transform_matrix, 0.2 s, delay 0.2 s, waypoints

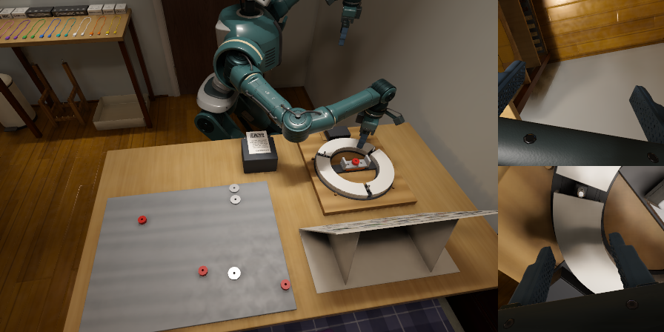R 532 -240 71, 0 -1 -100, -13 -99 1, 58. L 389 150 265, 0 0 -100, 0 100 0, 110. Base. Camera 321 -1083 792, -16 63 -76, 96 27 1
right matrix: 0.991 -0.134 0.001 0.532 -0.134 -0.991 -0.005 -0.240 0.002 0.005 -1.000 0.071; gripper: 0.058
left matrix: -1.000 -0.001 0.000 0.389 -0.001 1.000 0.000 0.150 0.000 0.000 -1.000 0.265; gripper: 0.110
base: 0.000 0.000 0.000

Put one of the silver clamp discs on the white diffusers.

right matrix: 0.992 -0.127 0.005 0.505 -0.127 -0.992 -0.004 -0.265 0.005 0.003 -1.000 0.098; gripper: 0.057
left matrix: -1.000 -0.001 0.001 0.389 -0.001 1.000 0.000 0.150 -0.001 0.000 -1.000 0.266
base: 0.000 0.000 -0.001
